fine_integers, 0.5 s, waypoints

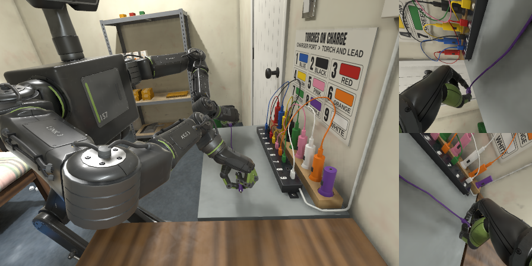R 496 -73 835, 6 -25 -97, 99 15 3, 1, tips 18 35 106, 18 57 108, 7 44 66, -10 42 59, -22 41 53. L 428 349 848, -8 70 -71, -98 -19 -7, 5, tips 13 -32 124, 16 -60 126, 7 -44 66, -10 -42 59, -21 -40 54. Base. Camera 523 -511 1241, -25 86 -44, 97 23 -11
49551,-7302,83480,19096,22069,-2204,116,1790,3462,10613,1841,5712,10808,669,4444,6630,-1016,4206,5875,-2187,4096,5322,42792,34883,84792,-19481,15563,7351,455,1303,-3245,12445,1554,-6001,12596,664,-4398,6586,-1016,-4151,5894,-2136,-4040,5351,0,0,0

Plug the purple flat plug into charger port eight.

50662,-6558,87197,20842,21627,487,0,1788,3911,10416,1954,5256,10558,669,4406,6579,-1056,4292,5771,-2144,4056,5285,42732,32496,88055,-20501,15282,6560,0,1403,-4243,12195,1751,-5102,12346,665,-4398,6485,-1012,-4270,5679,-2157,-4085,5282,7,15,6
